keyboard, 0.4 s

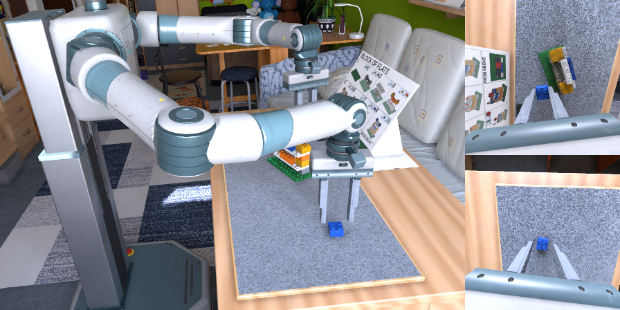R 208 568 744, 0 100 0, -100 0 5, 52. L 197 494 1129, 1 100 0, -95 1 -30, 30. Base. Camera 630, -3 47 88, 100 6 0

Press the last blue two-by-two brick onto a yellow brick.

L> a47 r14 s11 q7 x30
